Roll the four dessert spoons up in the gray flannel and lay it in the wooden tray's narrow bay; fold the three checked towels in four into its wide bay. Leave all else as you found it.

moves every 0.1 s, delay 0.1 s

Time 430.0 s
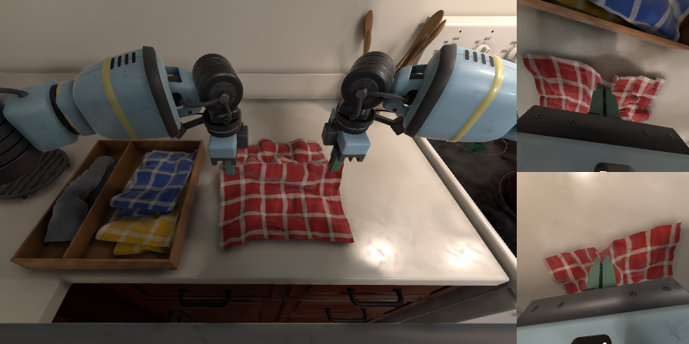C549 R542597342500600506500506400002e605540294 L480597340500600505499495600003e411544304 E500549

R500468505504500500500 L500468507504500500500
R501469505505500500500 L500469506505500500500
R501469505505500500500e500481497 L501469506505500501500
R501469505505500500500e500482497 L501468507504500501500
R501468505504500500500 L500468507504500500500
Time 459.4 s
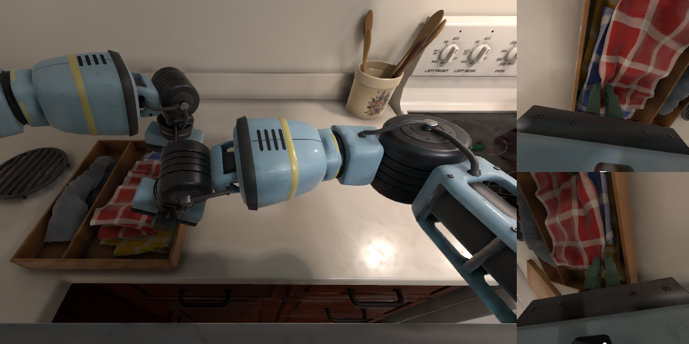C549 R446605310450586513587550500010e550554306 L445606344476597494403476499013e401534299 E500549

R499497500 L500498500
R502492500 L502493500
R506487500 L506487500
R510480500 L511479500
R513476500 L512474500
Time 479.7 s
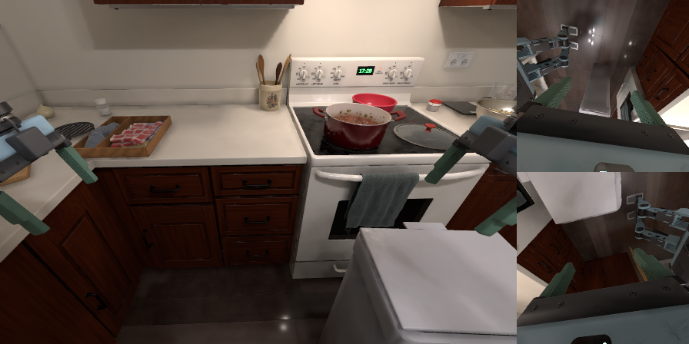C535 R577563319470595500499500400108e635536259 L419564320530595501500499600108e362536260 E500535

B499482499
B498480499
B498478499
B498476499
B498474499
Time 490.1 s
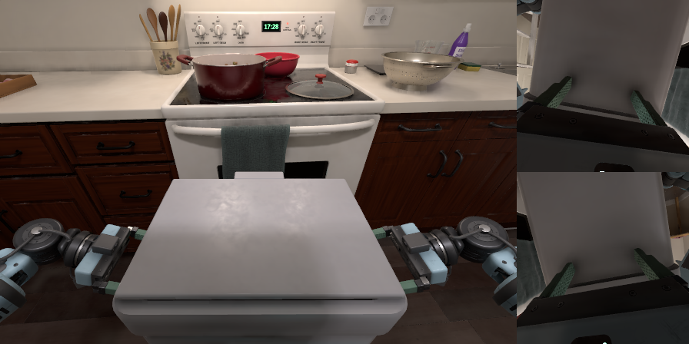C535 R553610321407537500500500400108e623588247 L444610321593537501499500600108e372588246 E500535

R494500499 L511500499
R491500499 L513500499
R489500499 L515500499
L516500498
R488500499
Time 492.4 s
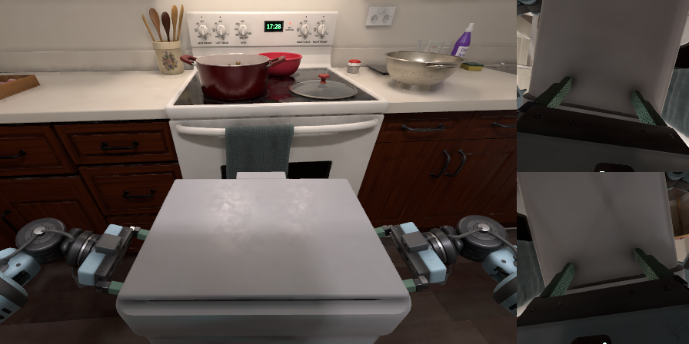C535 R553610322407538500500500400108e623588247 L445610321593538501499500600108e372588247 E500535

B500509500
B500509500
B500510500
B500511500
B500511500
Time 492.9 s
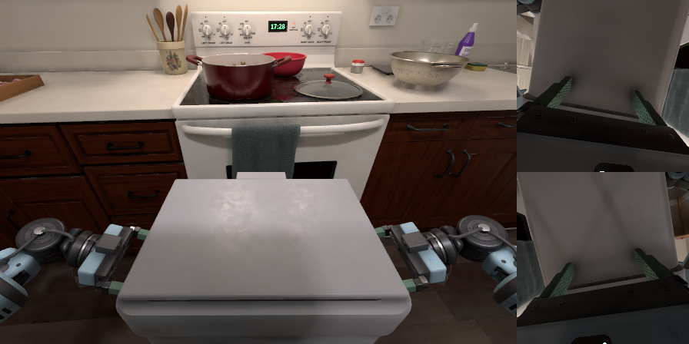C535 R553610322407538500500500400108e623588247 L445610321593538501499500600108e372588247 E500535

B500510500
B500510500
B500510500
B500509500
B500509500
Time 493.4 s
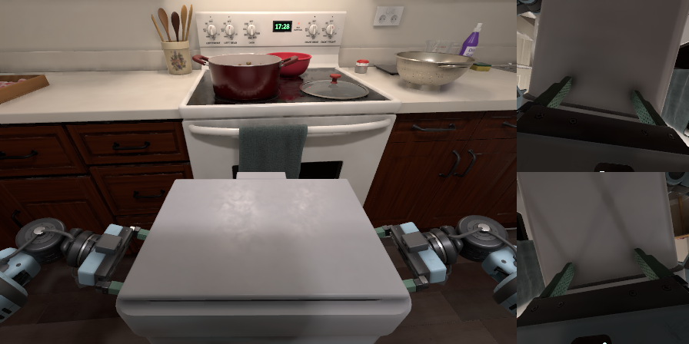C535 R553610322407538500500500400108e623588247 L445610321593538501499500600108e372588247 E500535

B499509500
B499508500
B500507501
B500506501
B500505500
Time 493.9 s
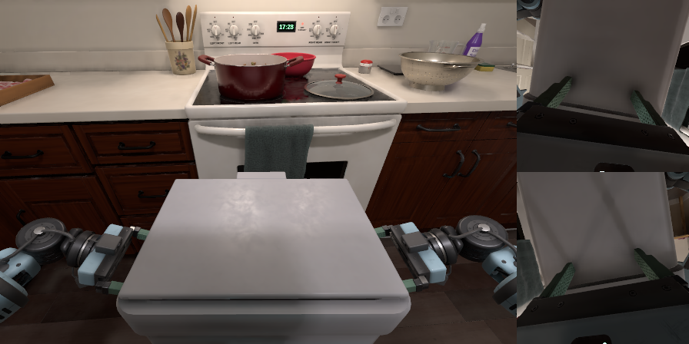C535 R553610321407538500500500400108e623588247 L445610321593538501499500600108e372588247 E500535

B500504499
B500503500
hold
hold
B500501500
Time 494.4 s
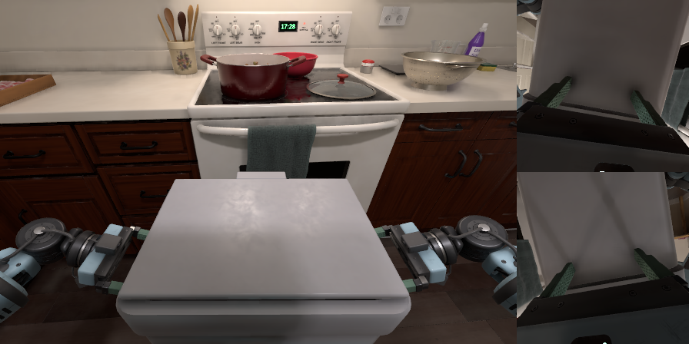C535 R553610321407538500500500400108e623588247 L445610321593538501499500600108e372588247 E500535

B500502500
B500503500
B500504500
B500505500
B500506500
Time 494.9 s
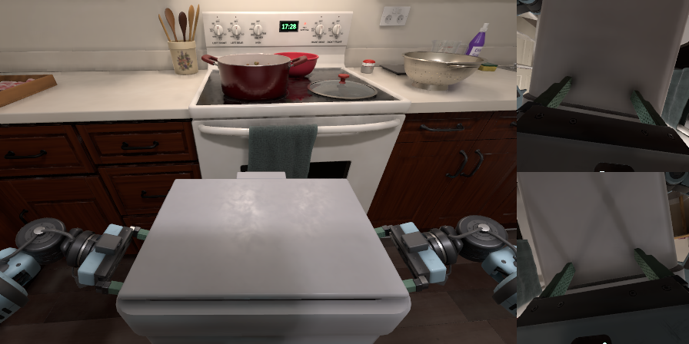C535 R553610321407538500500500400108e623588247 L445610321593538501499500600108e372588247 E500535

B500507500
B500508500
B500509500
B500509500
B500509500
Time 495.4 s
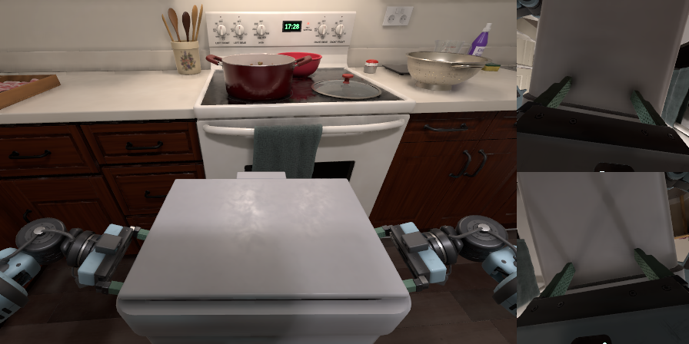C535 R553610322407538500500500400108e623588247 L445610321593538501499500600108e373588247 E500535

B500510500
B500510500
B500510500
B500510500
B500511500
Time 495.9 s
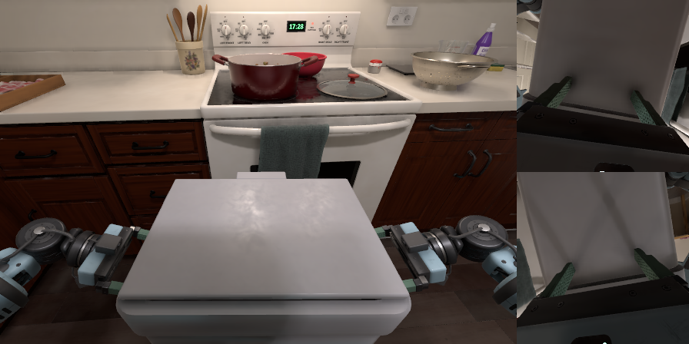C535 R553610322407538500500500400108e624588247 L445610321593538501499500600108e373588247 E500535

B500510500
B500509500
B500509500
B500508500
B500507500
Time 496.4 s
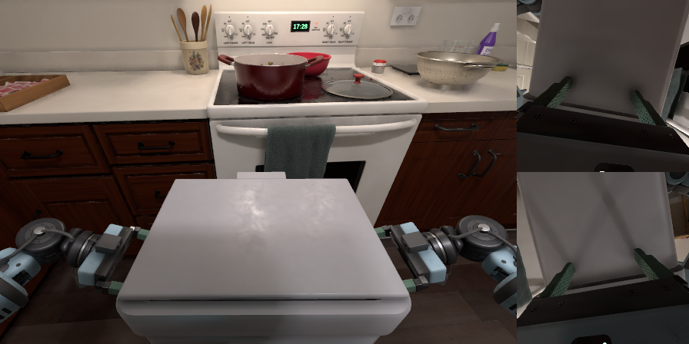C535 R553610322407538500500500400108e623588247 L445610321593538501499500600108e372588247 E500535

B500507500
B500506500
B500505500
B500503500
B500502500
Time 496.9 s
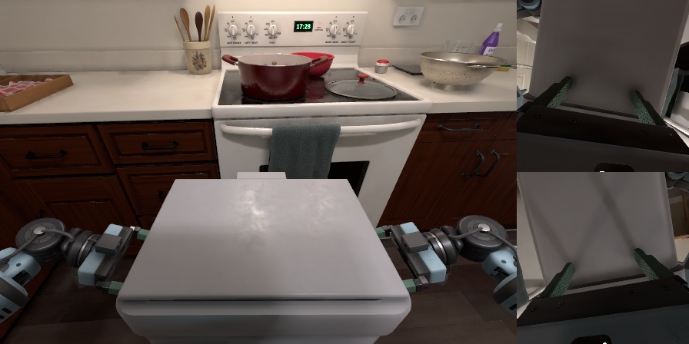C535 R553610321407538500500500400108e623588247 L445610321593538501499500600108e372588247 E500535

hold
hold
B500501500
B500503500
B500504500
B500505500
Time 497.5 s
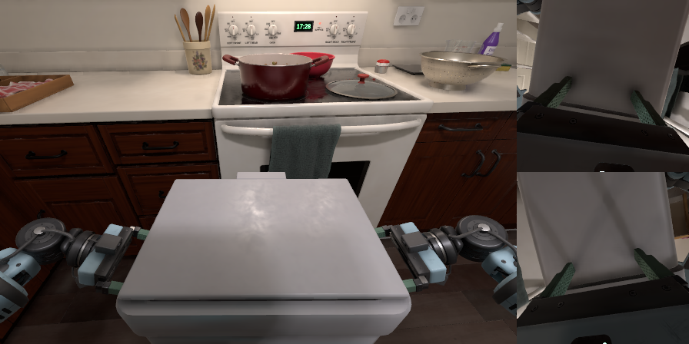C535 R553610322407538500500500400108e623588247 L445610321593538501499500600108e372588247 E500535

B500506500
B500507500
B500507500
B500508500
B500509500
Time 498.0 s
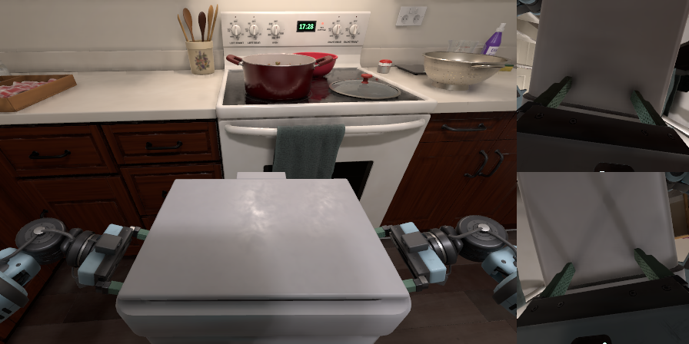C535 R553610321407538500500500400108e623588247 L445610321593538501499500600108e372588247 E500535

B500510500
B500510500
B499510500
B499510500
B500510500
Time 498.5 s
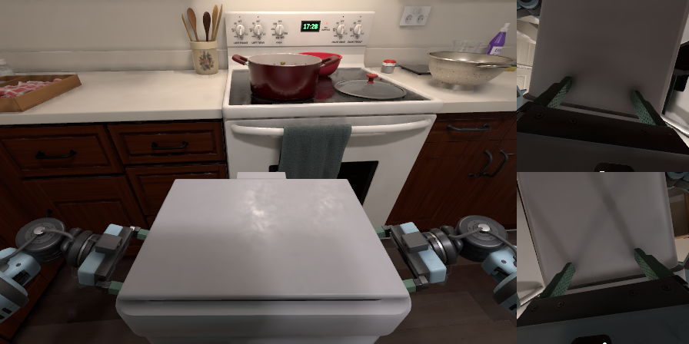C535 R553610321407538500500500400108e623588247 L445610321593538501499500600108e372588247 E500535

B500510500
B500510500
B500510500
B500509500
B500508500
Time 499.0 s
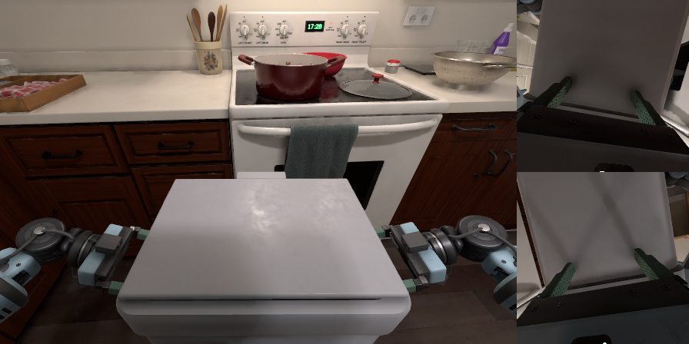C535 R553610322407538500500500400108e623588247 L445610321593538501499500600108e372588247 E500535

B500507500
B500507500
B500506501
B500505501
B500503500
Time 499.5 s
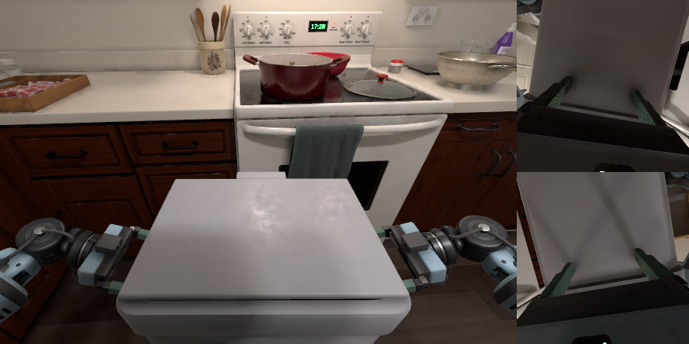C535 R553610322407538500500500400108e623588247 L445610321593538501499500600108e372588247 E500535

B500502499
hold
hold
B500501500
B500503500
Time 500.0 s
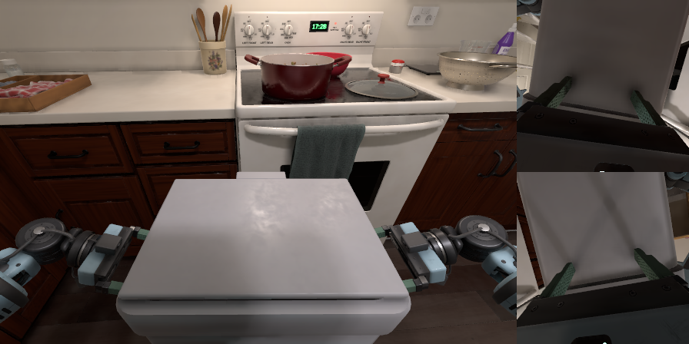C535 R553610321407538500500500400108e623588247 L445610321593538501499500600108e372588247 E500535

B500504500
B500505501
B500506501
B500507500
B500507500
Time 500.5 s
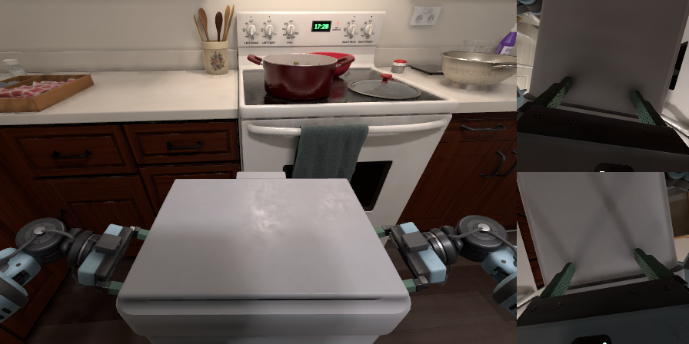C535 R553610322407538500500500400108e623588247 L445610321593538501499500600108e372588247 E500535

B500508500
B500509500
B500510500
B500510500
B500510500
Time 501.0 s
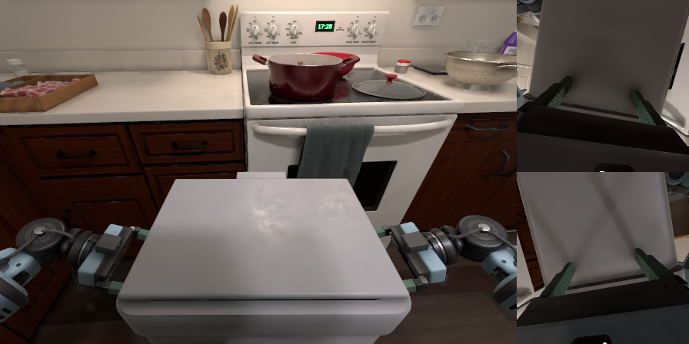C535 R553610322407538500500500400108e624588247 L445610321593538501499500600108e373588247 E500535

B500510500
B500510500
B500510500
B500510500
B500510500
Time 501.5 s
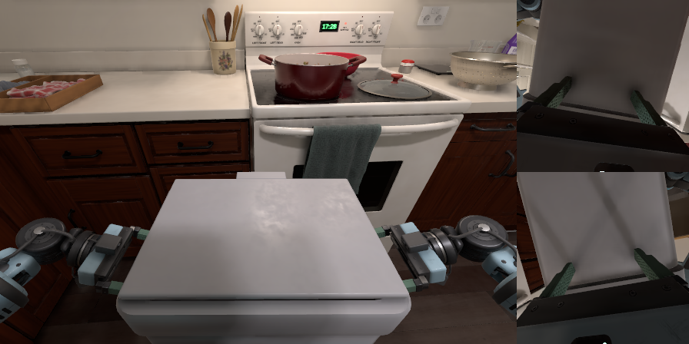C535 R553610322407538500500500400108e623588247 L445610321593538501499500600108e372588247 E500535

B500509500
B500508500
B500508500
B500507500
B500506500
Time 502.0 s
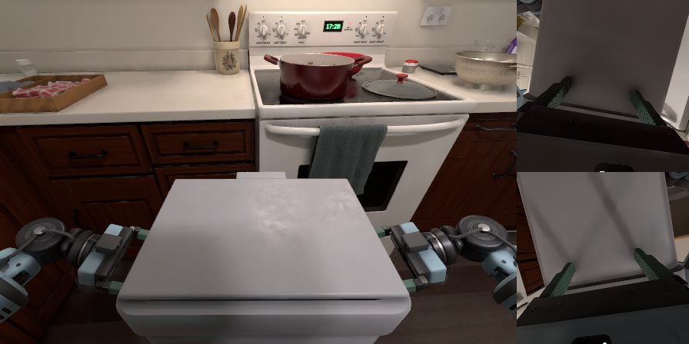C535 R553610322407538500500500400108e623588247 L445610321593538501499500600108e372588247 E500535

B500504500
B500503500
B500503500
hold
hold
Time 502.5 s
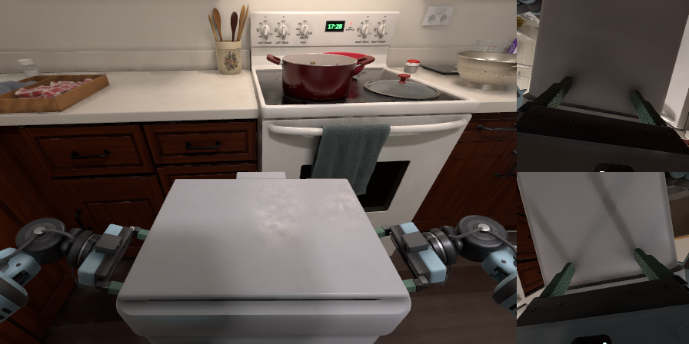C535 R553610322407538500500500400108e623588247 L445610321593538501499500600108e372588247 E500535

B500501500
B500502500
B500503500
B500505500
B499506500
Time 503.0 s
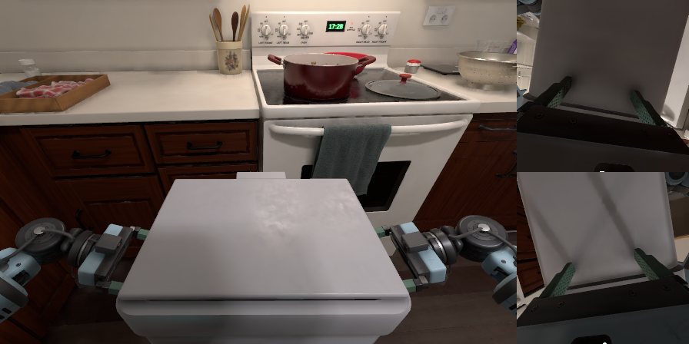C535 R553610321407538500500500400108e623588247 L445610321593538501499500600108e372588247 E500535

B499507500
B500507500
B500508500
B500509500
B500510500
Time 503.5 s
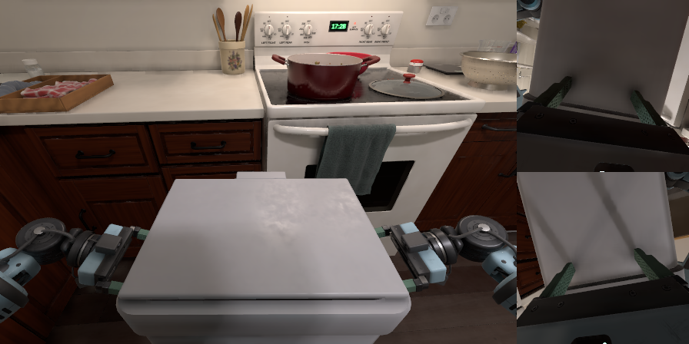C535 R553610322407538500500500400108e623588247 L445610321593538501499500600108e372588247 E500535

B500510500
B500510500
B500510500
B500510500
B500510500
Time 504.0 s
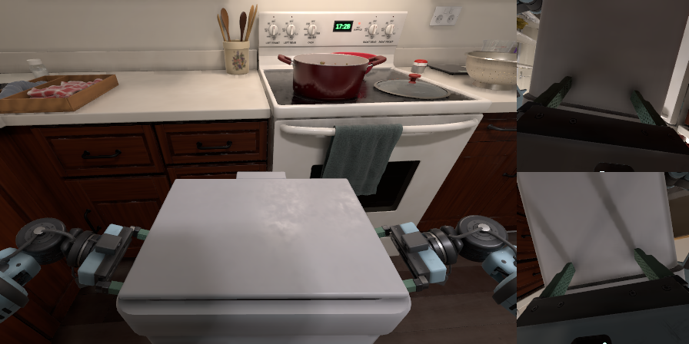C535 R553610322407538500500500400108e623588247 L445610321593538501499500600108e372588247 E500535

B500510500
B500510500
B500509500
B500508500
B500508500
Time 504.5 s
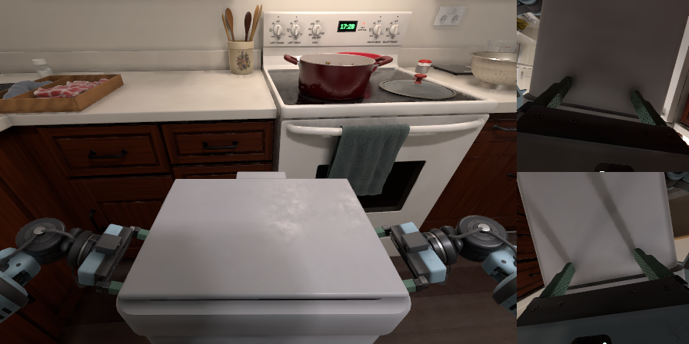C535 R553610321407538500500500400108e624588247 L445610321593538501499500600108e373588247 E500535

B500507500
B500506500
B500505500
B500504500
B500503500
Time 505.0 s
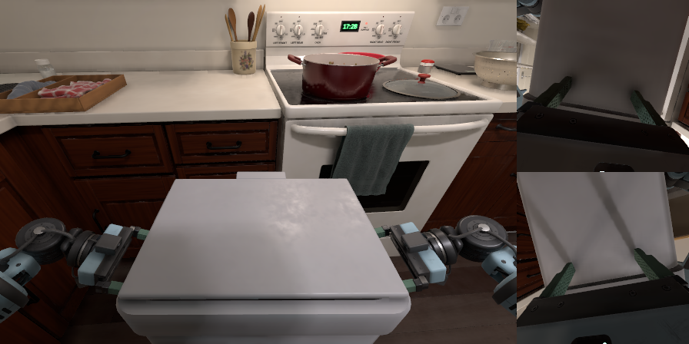C535 R553610321407538500500500400108e623588247 L445610321593538501499500600108e372588247 E500535

hold
hold
B500501500
B500503500
B500505500
B500506501
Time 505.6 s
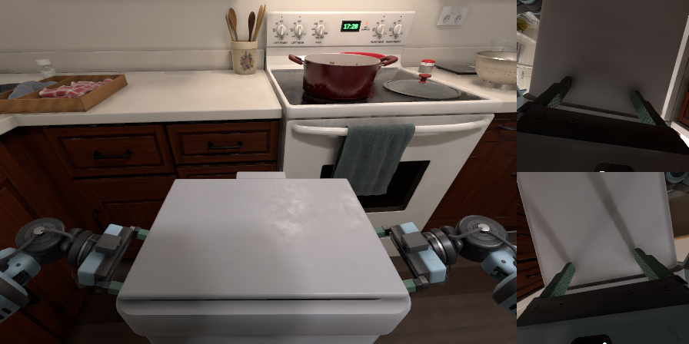C535 R553610322407538500500500400108e623588247 L445610321593538501499500600108e372588247 E500535

B500507501
B500508500
B500509499
B500510500
B500510500
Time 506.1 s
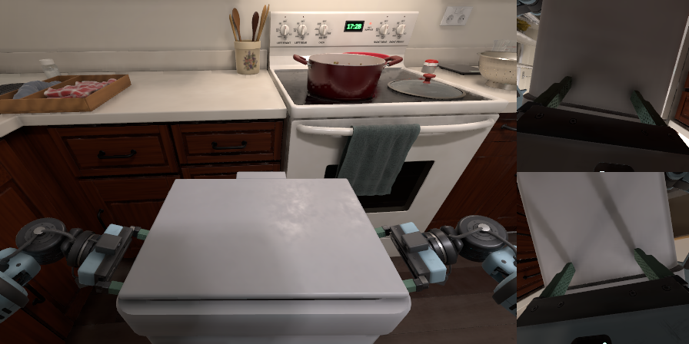C535 R553610321407538500500500400108e623588247 L445610321593538501499500600108e372588247 E500535

B500510500
B500509500
B500509500
B500508500
B500507500
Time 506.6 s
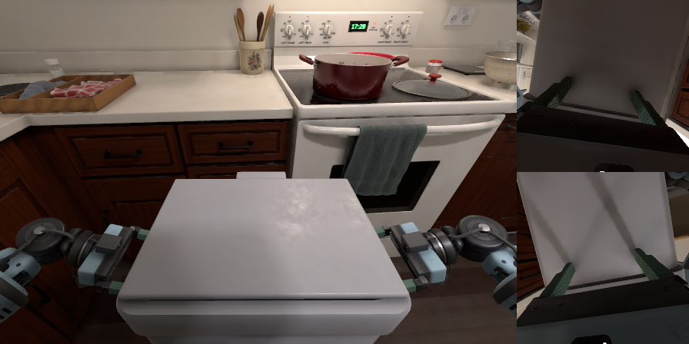C535 R553610321407538500500500400108e622588247 L445610321593538501499500600108e372588247 E500535

B500506500
B500505500
B499503500
hold
hold
